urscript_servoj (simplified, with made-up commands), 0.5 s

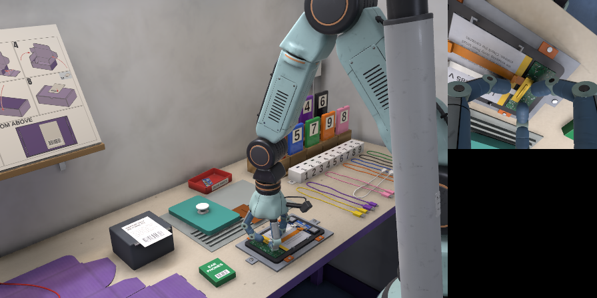R joints -8 19 132 -6 20 -75, 326 49 823, 0 -1 -100, 3 100 -1, 30, tips 0 -26 135, 19 10 132, -19 11 132. Torso joints 230. Base. Camera -255 700 1426, 69 -62 -37, -68 -73 -5
servoj([-0.1443, 0.3237, 2.2991, -0.1036, 0.3546, -1.3046])
rq_move(202)
set_thumb([0.000, -0.026, 0.135])
set_index([0.019, 0.010, 0.132])
set_middle([-0.019, 0.011, 0.132])
set_torso([0.230])
set_base([0.000, 0.000, 0.0000])

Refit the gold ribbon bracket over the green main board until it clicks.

servoj([-0.1469, 0.3657, 2.2934, -0.2698, 0.3432, -1.1437])
rq_move(205)
set_thumb([0.000, -0.022, 0.132])
set_middle([-0.019, 0.010, 0.132])
set_base([0.000, 0.000, 0.0001])
